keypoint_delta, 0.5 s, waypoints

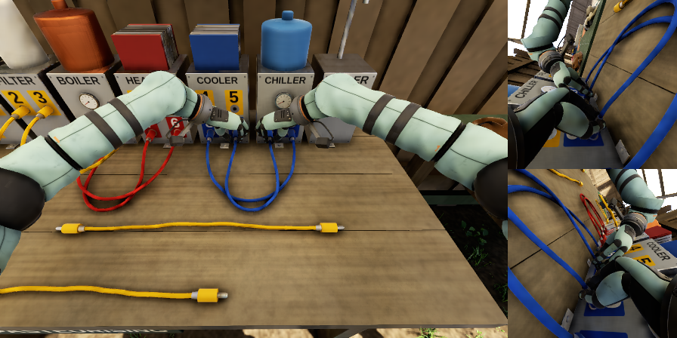R 39 350 457, -12 92 38, -99 -15 7, 5, tips 17 29 104, 18 43 106, 2 50 106. L -48 347 457, 15 90 41, -99 15 2, 6, tips 18 -30 104, 18 -47 106, 4 -50 105. Base. Head 0 27. Camera 391, 0 71 70, 100 0 0

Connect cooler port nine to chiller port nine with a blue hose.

R500499497497500500507501500t499522491i499485493m501490496 L500500498506499500494501500t497480492i499516493m499509497 B500500500 E500500
